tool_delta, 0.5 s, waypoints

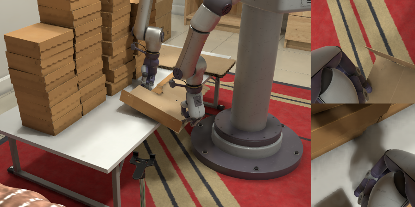R -50 799 1650, -15 76 -63, 0 64 77, 0, tips 23 48 88, 22 52 137, 6 36 99, -11 31 89. L 122 829 1420, -30 82 49, -43 -57 70, 0, tips 23 -48 88, 22 -52 137, 6 -36 99, -11 -31 88. Camera 822, 0 47 88, 100 -1 0

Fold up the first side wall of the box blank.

R501477524506499506500t499501500i500500500m500500500r500500500 L500505495t500500500i500500500m500500500r500500500
